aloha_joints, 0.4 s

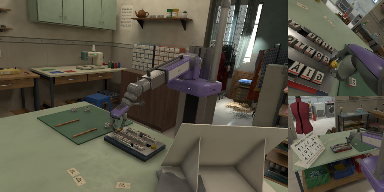R joints -6 77 123 -6 -40 9, 743 79 46, -1 -1 -100, 100 1 -1, 27, tips 14 27 121, 24 69 123, 6 67 122, -9 29 71, -17 30 60. Torso joints 668. Base. Camera 1354 862 518, -68 -68 -27, -72 69 8
[-0.109, 1.338, 0.123, -0.102, -0.706, 0.152, 0.29, 0.014, 0.027, 0.121, 0.024, 0.069, 0.123, 0.006, 0.067, 0.122, -0.009, 0.029, 0.071, -0.017, 0.030, 0.060, 0.668, 0.000, 0.000, 0.000]

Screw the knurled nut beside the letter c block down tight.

[-0.014, 1.343, 0.141, 0.429, -0.809, -0.735, 0.25, 0.015, 0.029, 0.122, 0.024, 0.066, 0.123, 0.006, 0.068, 0.123, -0.009, 0.031, 0.078, -0.018, 0.032, 0.071, 0.668, 0.000, 0.000, 0.000]
